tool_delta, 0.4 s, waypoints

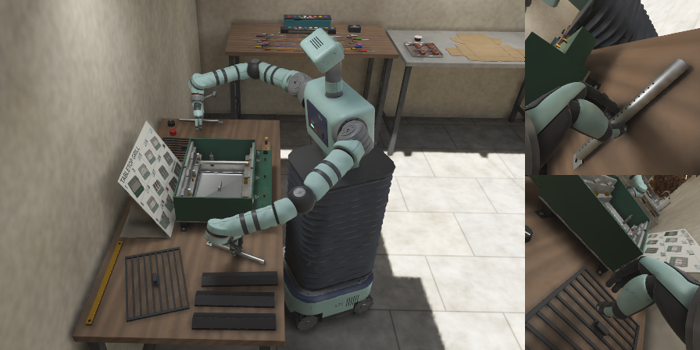R -282 1044 1795, 0 100 0, -2 0 -100, 27, tips 12 20 105, 17 59 105, 3 60 105. L -85 1163 1116, 0 100 0, -40 0 -92, 13, tips 12 -25 104, 18 -50 106, 3 -52 105. Base. Camera 1176, 1 59 81, 100 -1 0

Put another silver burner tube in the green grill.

R500500500500500500501t500499500i500499500m500500500 L496496467500500498487t501485495i499510496m500504498 B500500500
